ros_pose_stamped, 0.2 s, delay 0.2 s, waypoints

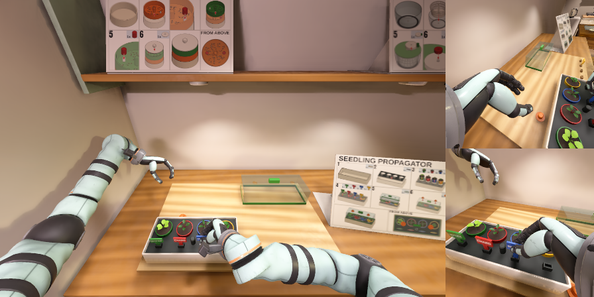R 383 63 122, 7 64 -76, 99 -11 0, 0, tips 12 33 104, 17 44 106, 3 46 105. L 566 226 200, -48 -45 -76, -76 64 10, 32, tips 12 -17 104, 18 -61 105, 4 -62 105. Base. Camera 122 1 596, 86 0 -51, 0 -100 0
right_pose: {position: {x: 0.3829, y: 0.0630, z: 0.1222}, orientation: {x: -0.699, y: -0.626, z: -0.257, w: 0.231}}
right_gripper: {position: 0.0000}
right_thumb: {thumb_x: 0.0123, thumb_y: 0.0331, thumb_z: 0.1045}
right_index: {index_x: 0.0170, index_y: 0.0444, index_z: 0.1055}
right_middle: {middle_x: 0.0029, middle_y: 0.0463, middle_z: 0.1051}
left_pose: {position: {x: 0.5663, y: 0.2261, z: 0.1999}, orientation: {x: 0.413, y: -0.841, z: 0.101, w: 0.334}}
left_gripper: {position: 0.0322}
left_thumb: {thumb_x: 0.0124, thumb_y: -0.0167, thumb_z: 0.1039}
left_index: {index_x: 0.0177, index_y: -0.0614, index_z: 0.1053}
left_middle: {middle_x: 0.0036, middle_y: -0.0616, middle_z: 0.1049}
base: {forward: 0.0000, left: 0.0000, turn_left: 0.000}

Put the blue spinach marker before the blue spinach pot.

right_pose: {position: {x: 0.3830, y: 0.0628, z: 0.1158}, orientation: {x: -0.699, y: -0.626, z: -0.257, w: 0.231}}
right_thumb: {thumb_x: 0.0139, thumb_y: 0.0442, thumb_z: 0.1000}
right_index: {index_x: 0.0166, index_y: 0.0356, index_z: 0.1019}
right_middle: {middle_x: 0.0032, middle_y: 0.0428, middle_z: 0.1036}
left_pose: {position: {x: 0.5663, y: 0.2265, z: 0.1998}, orientation: {x: 0.415, y: -0.840, z: 0.103, w: 0.333}}
left_gripper: {position: 0.0323}
left_thumb: {thumb_x: 0.0123, thumb_y: -0.0165, thumb_z: 0.1040}
left_index: {index_x: 0.0177, index_y: -0.0609, index_z: 0.1052}
left_middle: {middle_x: 0.0036, middle_y: -0.0612, middle_z: 0.1045}
base: {forward: 0.0007, left: 0.0008, turn_left: 0.000}
